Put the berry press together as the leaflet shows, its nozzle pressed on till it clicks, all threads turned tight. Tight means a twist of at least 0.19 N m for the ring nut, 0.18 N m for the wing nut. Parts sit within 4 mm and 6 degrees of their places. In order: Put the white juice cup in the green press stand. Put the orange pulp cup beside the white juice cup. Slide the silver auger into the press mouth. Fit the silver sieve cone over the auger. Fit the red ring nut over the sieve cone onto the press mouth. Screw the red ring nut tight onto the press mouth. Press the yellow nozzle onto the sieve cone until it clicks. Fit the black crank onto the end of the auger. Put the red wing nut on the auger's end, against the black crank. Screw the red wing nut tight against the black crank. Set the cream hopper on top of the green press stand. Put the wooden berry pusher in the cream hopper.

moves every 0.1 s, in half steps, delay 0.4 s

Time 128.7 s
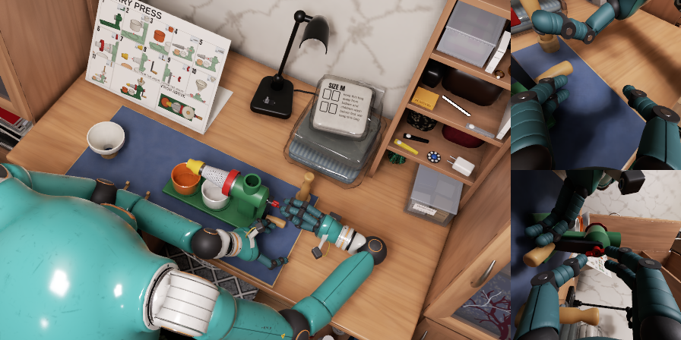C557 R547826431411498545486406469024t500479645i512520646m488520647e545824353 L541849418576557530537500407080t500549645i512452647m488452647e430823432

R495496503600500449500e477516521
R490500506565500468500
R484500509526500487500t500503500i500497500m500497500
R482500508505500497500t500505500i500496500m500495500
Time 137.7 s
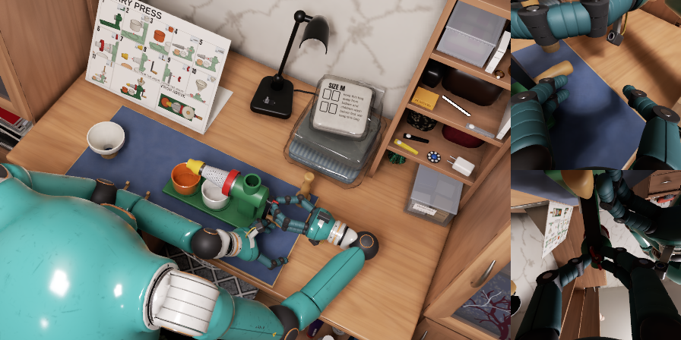C557 R542826434411498545456484412011t500486646i512512647m488515647e540828356 L541849418576557530537500407079t500549645i512452647m488452647e430823432

R500500500398500552500t500516494i500492496m500486495
R500500500398500552500t500524488i500486493m500479492
R500502500398500550500t500526486i500483491m500477490
R500498498398500550500i500483491
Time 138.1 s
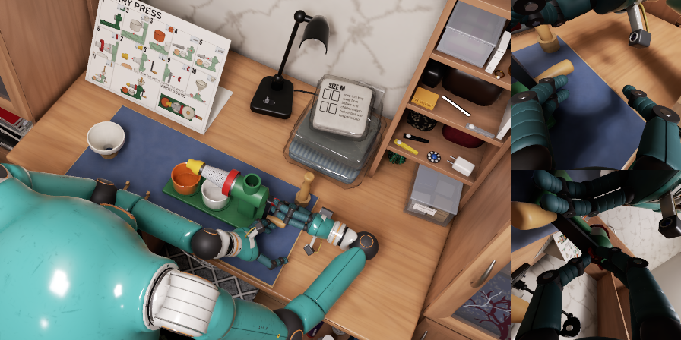C557 R542826434411498545475419447010t500485646i512507647m488517647e543826353 L541849418576557530537500407079t500549645i512452647m488452647e430823432

R500498500398500550500m500478490e521480482
R502500500398500550500
R502500499398500552500t500521489i500485493m500480492
R502500500398502552500t500523487i500483491m500478490
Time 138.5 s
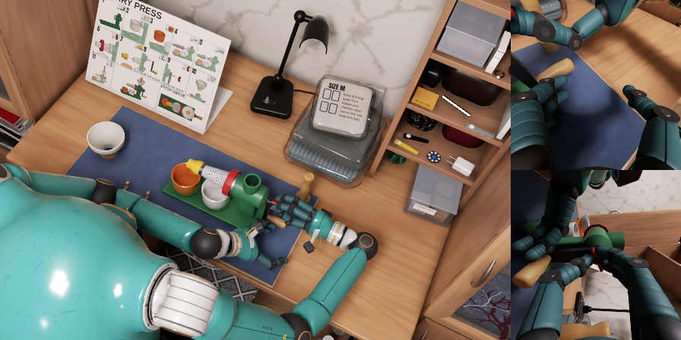C557 R541826433411498545511402518004t500489644i512506646m488514646e546823350 L541849418576557530537500407079t500549645i512452647m488452647e430823432

R502500500396500552500e524474487
R502502500398500550500
R502502500398500550500
R500502500398500550500
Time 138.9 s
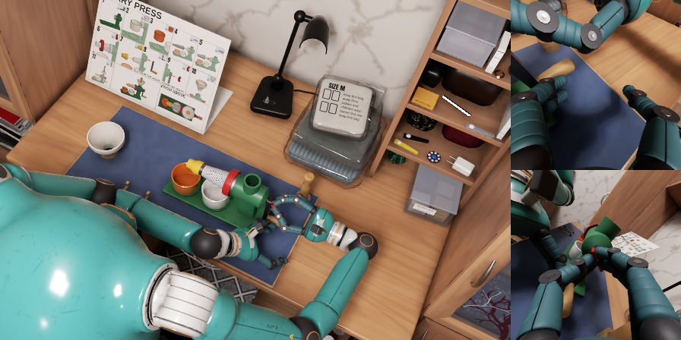C557 R541826433411498545540451577004t500489645i512506646m488513647e550819347 L541849418576557530537500407079t500549645i512452647m488452647e430823432

R500502498396500552500e522468495
R500502500396500552500e513478497
R500502500398500550500e502496500
R500502500398500552500e500504502
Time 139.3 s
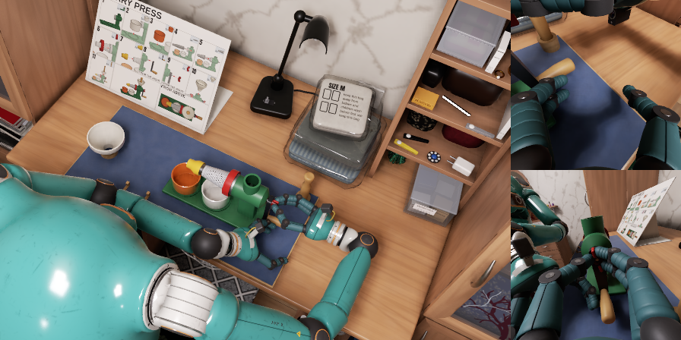C557 R541825434411498545543532585004t500489644i512506646m488513646e555813345 L541849418576557530537500407079t500549645i512452647m488452647e430823433

R500502500398500552500e501500502
R500502500398498550500e500502502
R500502500398498550500e498500501
R500500500398500552500e498502501
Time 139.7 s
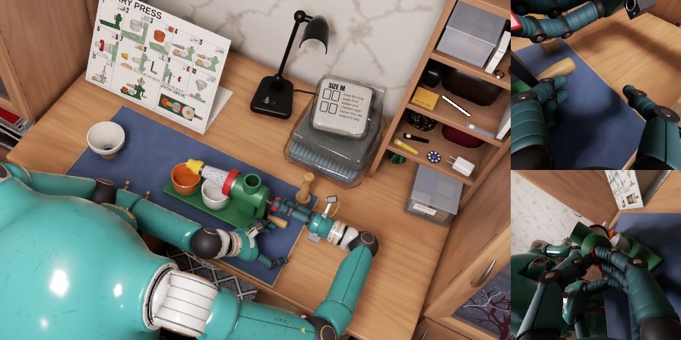C557 R542825434411498546517592536003t500489644i512506646m488513646e556811344 L541849418576557530537500407079t500549645i512452647m488452647e430823432

R500500500398500552500e498502500
R498500500398500552500
R498500500398500550500t500522488i500485492m500479490
R500500500398500550500t500517492i500489495m500483493
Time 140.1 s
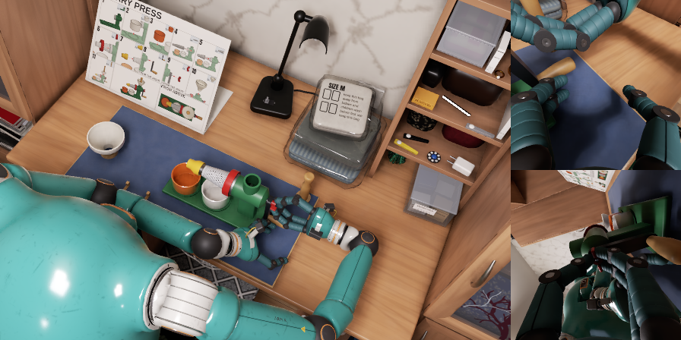C557 R542825434411499545480591463003t500489644i512506646m488513646e556811345 L541849418576557530537500407079t500549645i512452647m488452647e430823432

R500500500398500552500t500520490i500487494m500481492
R500500500414500544500t500522488i500485492m500479490e520464503
R500500500451500524500t500518490i500488494m500482492
Rt500518492m500483493
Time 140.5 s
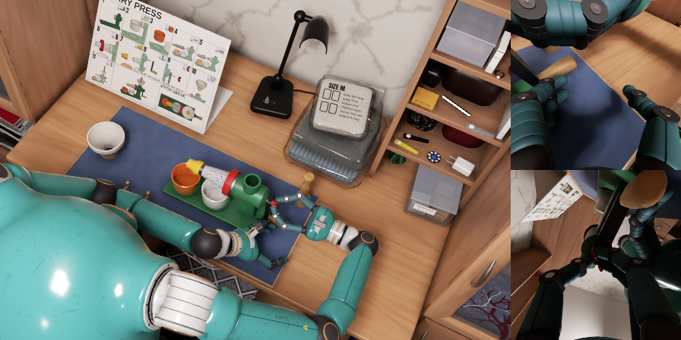C557 R542826435411499545456528415004t500489645i512506646m488513646e559807345 L541849418576557530537500407079t500549645i512452647m488452647e430823433

Rt500520490i500487494m500481492
Rt500516492i500490495m500484493
R500498500t500510495i500494497m500490496
R502498499t500502499i500499499m500498499
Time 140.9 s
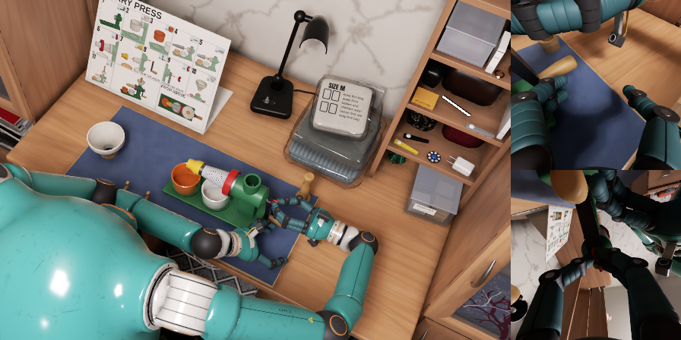C557 R542826435411499545455484412004t500489645i512506646m488513647e561803345 L541849418576557530537500407079t500549645i512452647m488452647e430823433

Rt500499500i500501500m500501500
R507500497t500498500i500502500m500503500
R512500494502500499500t500497500i500504500m500503500
R516500491512500494500t500494500i500509500m500506500
R516500491526500487500t500494500i500513500
R514500493547500476500t500495500i500510501m500503500
R512498494567498466500i500505501
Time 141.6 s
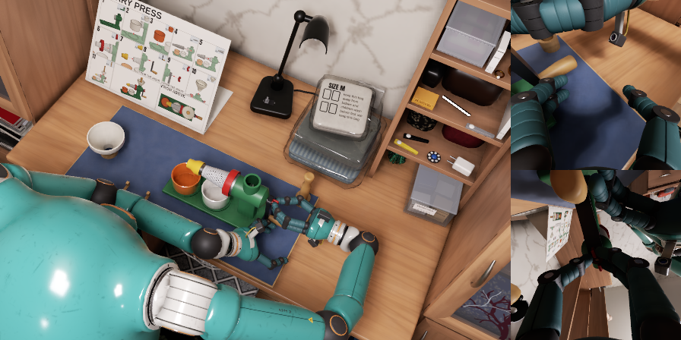C557 R543826434411499545455485412009t500486645i512509646m488516647e561802345 L541849418576557530537500407079t500549645i512452647m488452647e430823433

R507500496586500458500
R502500499595500452500
R498500500600500451500
R498498500600500451500
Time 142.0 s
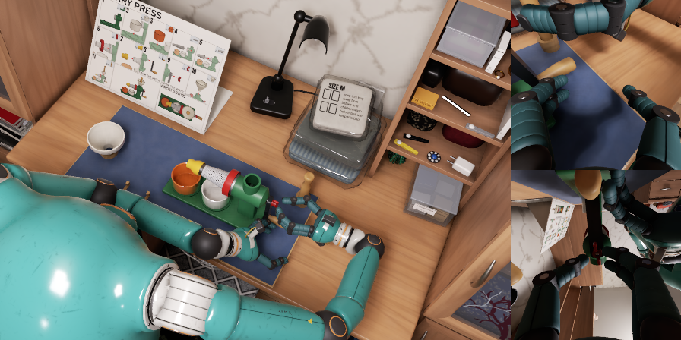C557 R546825433411499545455514412023t500480645i512519646m488520647e560804345 L541849418576557530537500407079t500549645i512452647m488452647e430823433

R500500498598500451500
R500500498598500449500
R498500500600500449500
R498500500600500451500
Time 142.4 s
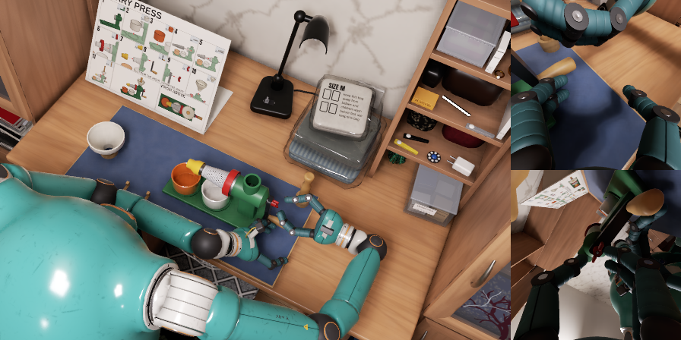C557 R546825432411498545471579446024t500479645i512520647m488520647e557811346 L541849418576557530537500407079t500549645i512452647m488452647e430823433

R500500500600500451500
R500502498600500451500
R500502498600500449500e486514509
R498502500598500449500
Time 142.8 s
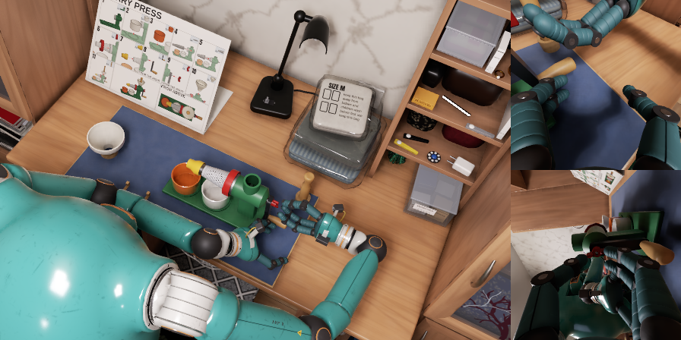C557 R546825432411499545506599515024t500479645i512520647m488520647e553816347 L541849418576557530537500407079t500549645i512452647m488452647e430823433

R498500501598500449500
R493502503584500458500
R486498507549500476500
R482500508t500504500i500495500m500494500
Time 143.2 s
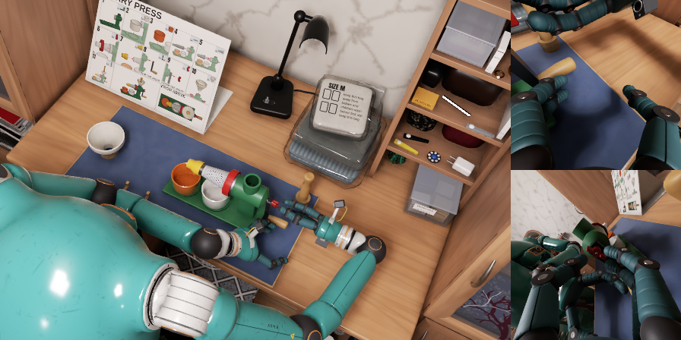C557 R546825431411499546537556574024t500479645i512520647m488520647e549820349 L541849418576557530537501407079t500549645i512452647m488452647e430823432

R481500510
R486500507495500503500t500504500i500495500
R491500504486500507500t500504501i500494500m500494500
R495500503467500517500t500504500i500495500m500494500
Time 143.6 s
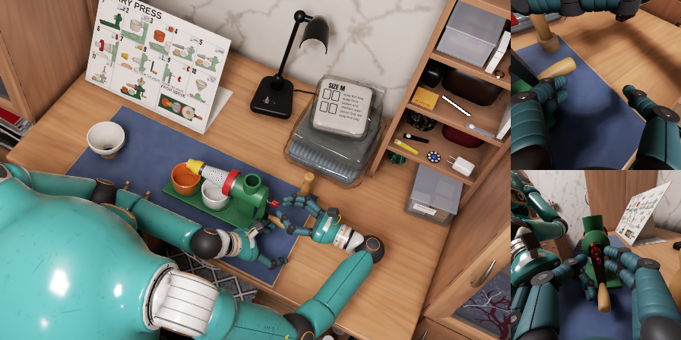C557 R544826432411499546545505589023t500479645i512520647m488520647e546823350 L541849418576557530537500407079t500549645i512452647m488452647e430823432

R498498501437500533500t500505500i500494500m500499500
R500498500412500543500t500501500i500494500
R500498500402498549500i500494500
R500500502402500549500t500503499i500498499m500495498
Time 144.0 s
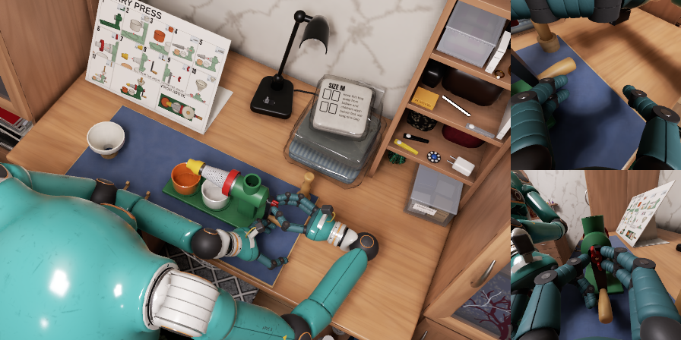C557 R542826433411499546545513588012t500484646i512513647m488514647e546823350 L541849418576557530537500407079t500549645i512452647m488452647e430823432

R500500502402500549500t500514494i500492496m500487495e524474487
R498500500400500549500t500523488i500486492m500480491
R500500500400500549500t500527485i500482490m500477490
R500500500402500549500t500525486
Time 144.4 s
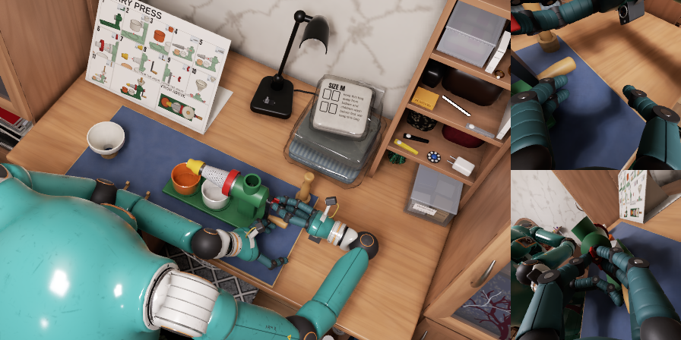C557 R542825434411499545529574560010t500485646i512508647m488516648e549820348 L541849418576557530537500407079t500549645i512452647m488452647e430823432

R500502500402500549500t500524487 Li500501500
R500502500400500549500e509486496 Li500501500
R500500500400500551500t500523487m500477489 Li500500499
R500500500400500551500i500484492 Li500499500
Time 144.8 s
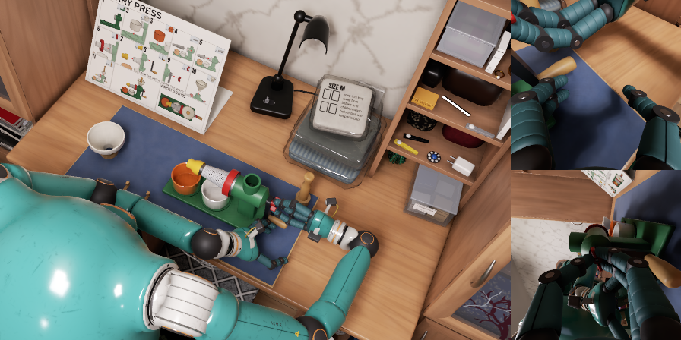C557 R542825434411499545496600494004t500489644i512506645m488513647e554814346 L541849418576557530537500407079t500549645i512452647m488452647e430823432

R498500500402500549500
R498500500417500540500 Li500496501
R498500500451500524500i500488494m500474488
Li500494500
